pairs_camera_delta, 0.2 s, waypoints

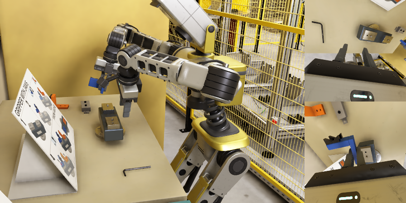R -208 -58 1439, -30 91 29, 94 24 24, 10. L -92 22 1144, -13 74 66, -25 -67 70, 46. Base. Camera 611, 3 -93 -36

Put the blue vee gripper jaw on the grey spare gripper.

R: position x=+22 y=-15 z=-45 rotation rx=-2.2 ry=-26.4 rz=-2.6 grip=-10 | L: position x=-13 y=-61 z=+13 rotation rx=+8.2 ry=-0.6 rz=+2.1 grip=+6
